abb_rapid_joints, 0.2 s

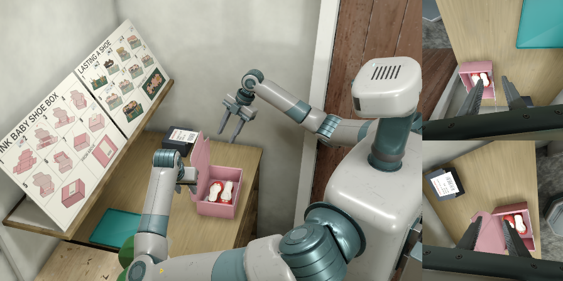R joints 46 30 -22 81 54 -96 -74, 741 -301 1083, 25 31 -92, -96 0 -26, 50. L joints 54 23 -55 97 62 -83 1, 654 17 1085, 18 -42 -89, 85 52 -7, 44. Torso joints 925. Base. Camera -138 740 2159, 53 -57 -63, -75 -66 -4
T_ROB_R: MoveAbsJ [45.8,29.8,-21.5,80.7,54.1,-96.1,-73.8], vmax, fine, tool0;
T_ROB_R: g_MoveTo 50.3;
T_ROB_L: MoveAbsJ [54.3,23.3,-55.1,97.5,61.8,-83.2,0.8], vmax, fine, tool0;
T_ROB_L: g_MoveTo 44.2;
Set_torso [925.2];
Set_base [0.0,0.0,0.0];

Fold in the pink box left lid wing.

T_ROB_R: MoveAbsJ [52.0,28.5,-26.5,74.9,54.9,-99.2,-83.7], vmax, fine, tool0;
T_ROB_L: MoveAbsJ [54.3,23.2,-55.1,97.3,61.9,-83.2,0.8], vmax, fine, tool0;
Set_base [0.1,0.0,0.0];
